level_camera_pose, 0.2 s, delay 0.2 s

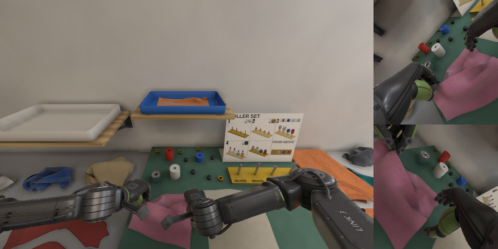R 15 560 258, 0 100 1, -21 -1 98, 74, tips 15 2 125, 21 92 125, 4 92 126, -12 92 121, -27 91 109. L -164 515 267, 0 100 2, -27 2 -96, 0, tips 15 -53 119, 22 -58 126, 4 -56 125, -12 -50 122, -28 -52 109. Base. Head 0 32. Camera 612, 0 52 85, 100 0 0
R504640314500600501479499598074t500500500i500500500m500500500r500500500l500500500 L459629317500600502473502404000t500500500i500500500m500500500r500500500l500500500 B500500500 E500500

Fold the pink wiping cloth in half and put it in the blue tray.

R504640314500600501479499598075m500501500l499503499 L460623320500600502473503404000t506474482i497525488m501513493r500499500l500499500 E501500
